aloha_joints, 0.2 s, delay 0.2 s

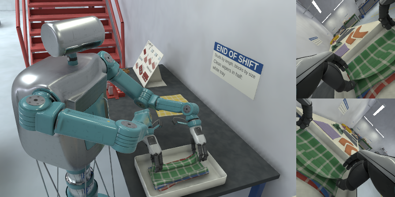R joints 82 -8 -110 87 55 -115 154, 416 -13 68, 11 -16 -98, 56 -80 19, 45, tips 15 17 124, 21 77 125, 4 77 125. L joints 44 18 -30 75 59 -61 -37, 588 108 66, 11 -16 -98, -57 80 -19, 45, tips 15 -17 124, 21 -77 125, 4 -77 126. Torso joints 337. Base. Camera 577 -755 834, -23 84 -49, 96 28 2
[0.775, 0.322, -0.522, 1.305, 1.034, -1.072, -0.638, 0.47, 0.015, -0.017, 0.124, 0.021, -0.077, 0.125, 0.004, -0.077, 0.126, 1.423, -0.147, -1.925, 1.511, 0.966, -2.013, 2.679, 0.47, 0.015, 0.017, 0.124, 0.021, 0.077, 0.125, 0.004, 0.077, 0.125, 0.337, 0.000, 0.000, 0.000]

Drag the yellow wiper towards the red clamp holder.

[0.846, 0.327, -0.544, 1.346, 0.998, -1.184, -0.536, 0.60, 0.015, -0.010, 0.124, 0.021, -0.084, 0.125, 0.004, -0.084, 0.125, 1.494, -0.100, -1.863, 1.595, 1.042, -2.013, 2.674, 0.60, 0.015, 0.010, 0.124, 0.021, 0.084, 0.125, 0.004, 0.084, 0.125, 0.338, 0.000, 0.000, 0.000]
